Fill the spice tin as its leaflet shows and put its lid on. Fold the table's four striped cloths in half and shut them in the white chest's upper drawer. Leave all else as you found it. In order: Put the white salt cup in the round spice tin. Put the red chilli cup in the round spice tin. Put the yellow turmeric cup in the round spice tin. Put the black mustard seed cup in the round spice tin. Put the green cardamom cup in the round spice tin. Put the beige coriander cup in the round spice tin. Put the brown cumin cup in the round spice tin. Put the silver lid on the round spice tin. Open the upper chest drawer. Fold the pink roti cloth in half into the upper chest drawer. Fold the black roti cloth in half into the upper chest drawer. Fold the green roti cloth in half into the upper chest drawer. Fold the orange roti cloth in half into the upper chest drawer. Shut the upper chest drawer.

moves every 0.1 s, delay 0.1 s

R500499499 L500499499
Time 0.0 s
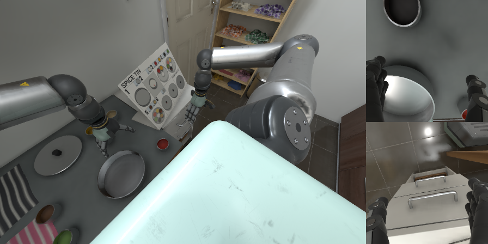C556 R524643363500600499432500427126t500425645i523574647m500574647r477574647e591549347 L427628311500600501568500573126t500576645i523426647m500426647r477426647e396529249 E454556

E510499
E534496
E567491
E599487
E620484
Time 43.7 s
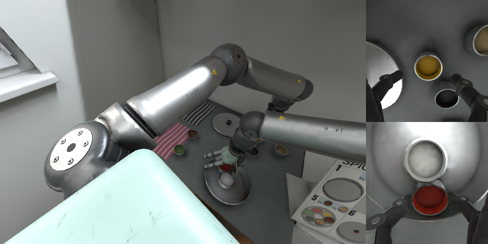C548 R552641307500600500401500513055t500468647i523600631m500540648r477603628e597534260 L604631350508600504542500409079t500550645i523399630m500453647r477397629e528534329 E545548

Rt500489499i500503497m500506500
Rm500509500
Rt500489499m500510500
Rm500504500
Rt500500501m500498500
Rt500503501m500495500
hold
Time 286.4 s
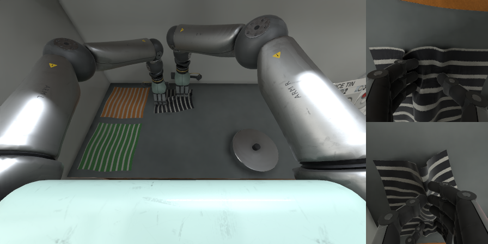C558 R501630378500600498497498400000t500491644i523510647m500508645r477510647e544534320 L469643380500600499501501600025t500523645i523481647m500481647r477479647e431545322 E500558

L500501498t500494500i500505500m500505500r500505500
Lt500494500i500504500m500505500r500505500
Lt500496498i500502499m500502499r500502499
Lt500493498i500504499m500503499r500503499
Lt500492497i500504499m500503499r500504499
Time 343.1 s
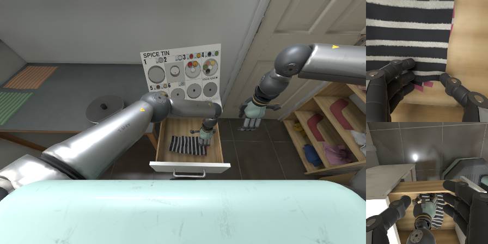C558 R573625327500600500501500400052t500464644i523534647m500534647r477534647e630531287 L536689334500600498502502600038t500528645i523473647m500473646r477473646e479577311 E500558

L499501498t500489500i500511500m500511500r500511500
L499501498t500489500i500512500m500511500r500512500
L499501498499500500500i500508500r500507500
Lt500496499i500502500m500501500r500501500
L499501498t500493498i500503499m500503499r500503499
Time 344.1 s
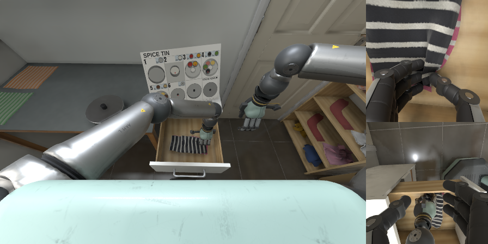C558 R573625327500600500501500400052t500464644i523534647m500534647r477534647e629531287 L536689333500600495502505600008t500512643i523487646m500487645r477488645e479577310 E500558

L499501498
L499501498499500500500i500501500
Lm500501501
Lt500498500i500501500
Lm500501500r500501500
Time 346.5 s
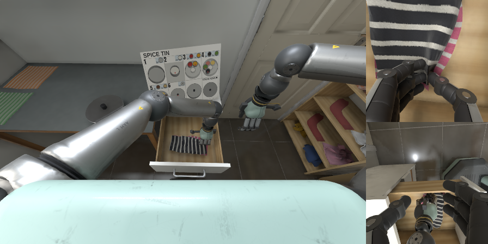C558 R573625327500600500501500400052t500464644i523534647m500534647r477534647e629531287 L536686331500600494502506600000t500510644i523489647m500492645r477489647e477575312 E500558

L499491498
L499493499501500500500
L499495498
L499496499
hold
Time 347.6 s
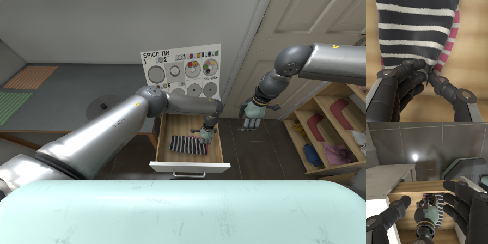C558 R573625327500600500501500400052t500464644i523534647m500534647r477534647e629531286 L536682330500600495502505600000t500510644i523489647m500492645r477489647e475573313 E500558

L500497493502500499500
L500497491502500500500
L500497490502500500500
L501497490502500500500
L500497490502500500500
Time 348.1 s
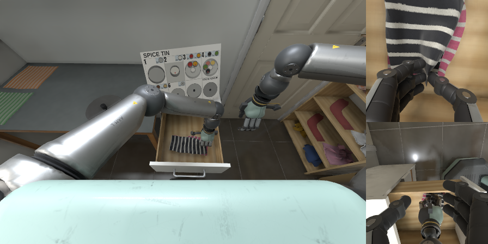C558 R573625327500600500501500400052t500464644i523534647m500534647r477534647e629531287 L536681327500600499502501600000t500510644i523489647m500492645r477489647e474573314 E500558

L500498490
L500499491501500500500
L500502491502500500500
L500503490
L500504490501500500500
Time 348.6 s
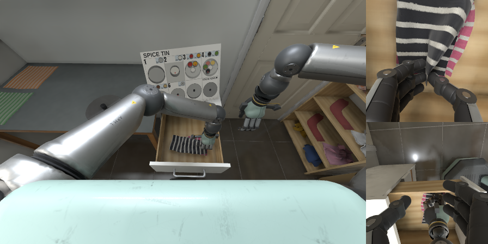C558 R573625327500600500501500400052t500464644i523534647m500534647r477534647e630531287 L537682322500600502502498600000t500510644i523489647m500492645r477489647e473573314 E500558

L499504490
L499504490501500500500e498510497
L499503491e497512497
L499503492501500500500
L499503493
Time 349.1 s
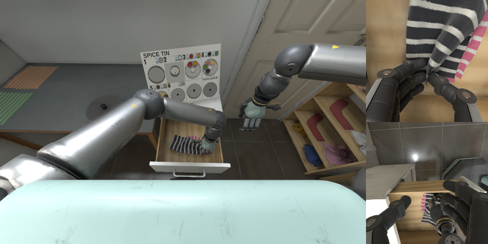C558 R573625327500600500501500400052t500464644i523534647m500534647r477534647e630531287 L537684317500600503502497600000t500510644i523489647m500492645r477489647e472577313 E500558

L500502495501500500500
hold
hold
L499499499
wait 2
L499498499
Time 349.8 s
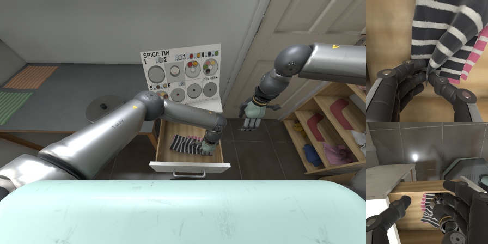C558 R573625327500600500501500400052t500464644i523534647m500534647r477534647e629531287 L537685316500600504502496600000t500510644i523489647m500492645r477489647e473578313 E500558

L499497499
L498493499
L496490499499500500500
L495488499498500500500
L495487498498500500500
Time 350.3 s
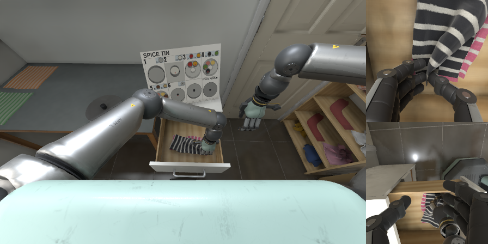C558 R573625327500600500501500400052t500464644i523534647m500534647r477534647e629531287 L536681316500600503502497600000t500510644i523489647m500492645r477489647e471576314 E500558

L496486498
L496486498499500500500
L496487498498500500500
L496487497498500500500
L497486496498500500500
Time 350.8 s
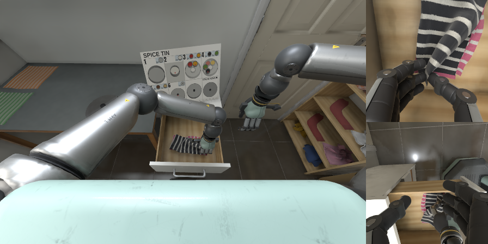C558 R573625327500600500501500400052t500464644i523534647m500534647r477534647e630531287 L534674314500600499502501600000t500510644i523489647m500492645r477489647e468573316 E500558

L497487495498500500500
L497488494
L497488493499500500500
L497488492498500500500e499493502
L497488492e500489503
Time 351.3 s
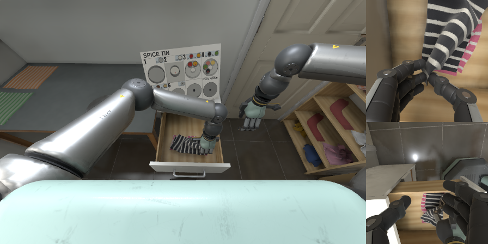C558 R573625327500600500501500400052t500464644i523534647m500534647r477534647e630531287 L533667311500600496502504600000t500510644i523489647m500492645r477489647e466570318 E500558

L498488493499500500500e500487503
L498489493498500500500e501490502
L498489492e498490502
L497490493499500500500e498493502
L498493495e498497501
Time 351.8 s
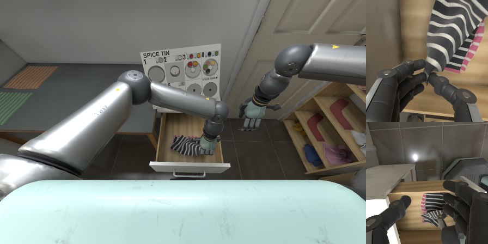C558 R573625327500600500501500400052t500464644i523534647m500534647r477534647e630531287 L532662308500600494502506600000t500510644i523489647m500492645r477489647e465563319 E500558

L499496498
L499498499
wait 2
L499500499
L499501499
L499505499
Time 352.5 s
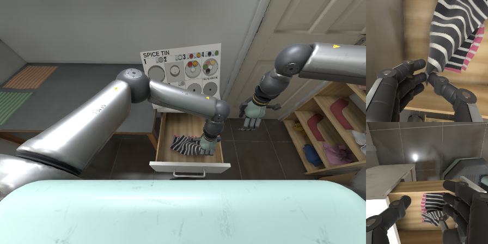C558 R573624327500600500501500400052t500464644i523534647m500534647r477534647e630531286 L532661307500600494502506600000t500510644i523489647m500492645r477489647e465563319 E500558

L499508499
L499510499
L498510499
L498510499
L499510500
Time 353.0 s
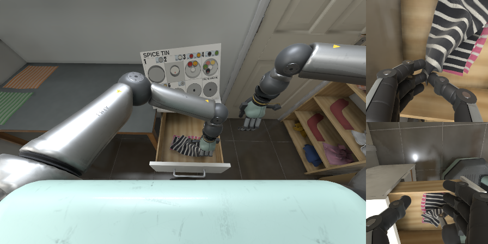C558 R573624327500600500501500400052t500464644i523534647m500534647r477534647e630531286 L531667307500600494502506600000t500510644i523489647m500492645r477489647e465567319 E500558

L498509501
L497509503
L498508506
L498508507
L498508506501500500500
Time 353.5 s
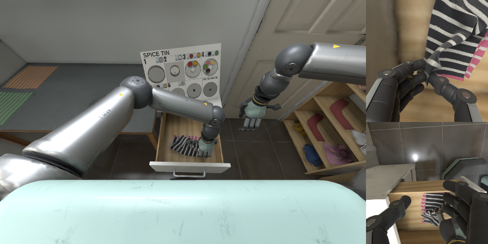C558 R573624327500600500501500400052t500464644i523534647m500534647r477534647e630531286 L531672310500600494502506600000t500510644i523489647m500492645r477489647e465569318 E500558

L497508505
L497507506
L498507507501500499500
L500506508
L500505508502500500500
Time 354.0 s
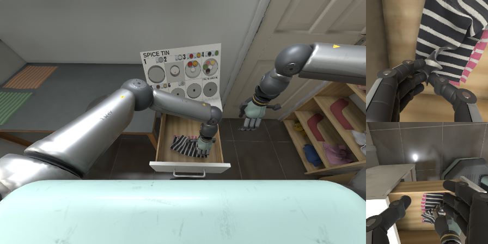C558 R573624327500600500501500400052t500464644i523534647m500534647r477534647e630531286 L530677314500600495502505600000t500510644i523489647m500492645r477489647e465571318 E500558

L500505508
L501505509
L501505509501500500500
L501505509502500500500
L501505508
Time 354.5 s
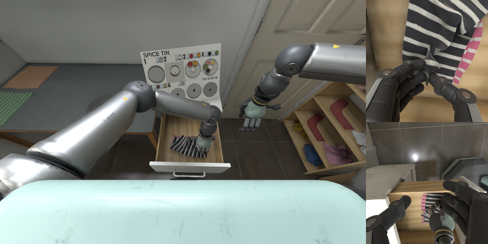C558 R573624327500600500501500400052t500464644i523534647m500534647r477534647e630531286 L531679319500600497502503600000t500510644i523489647m500492645r477489647e467572317 E500558

L501504506
L500503504501500500500
L499501502
hold
hold
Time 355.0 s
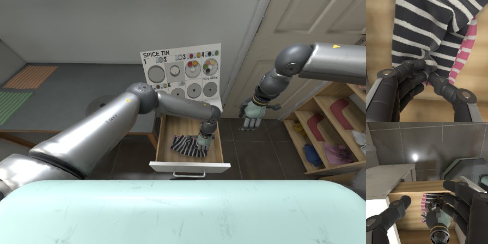C558 R573624327500600500501500400052t500464644i523534647m500534647r477534647e630531286 L531681322500600499502501600000t500510644i523489647m500492645r477489647e468573316 E500558

hold
L500499500
L501499500
L502500501
L503501502
L504501503
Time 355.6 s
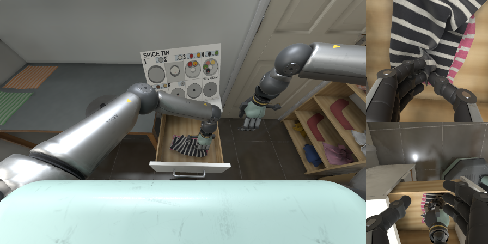C558 R573624327500600500501500400052t500464644i523534647m500534647r477534647e630531286 L532682323500600499502501600000t500510644i523489647m500492645r477489647e469573316 E500558

L505501504501500499500
L506501504
L506501504
L506501504
L505501504
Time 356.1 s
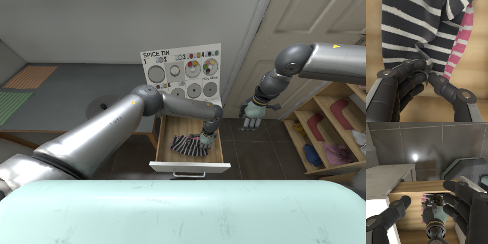C558 R573624327500600500501500400052t500464644i523534647m500534647r477534647e630531286 L536683325500600500502500600000t500510644i523489647m500492645r477489647e473574314 E500558

L505501504501500500500e507508494
L505501504e507509494
L504501503
L504500503
L503500501
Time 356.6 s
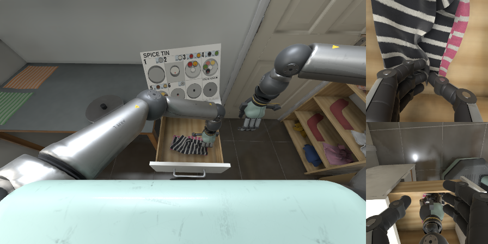C558 R573625327500600500501500400052t500464644i523534647m500534647r477534647e629531287 L539684328500600500502500600000t500510644i523489647m500492645r477489647e476576312 E500558

hold
hold
L499499500
hold
hold
L499498499
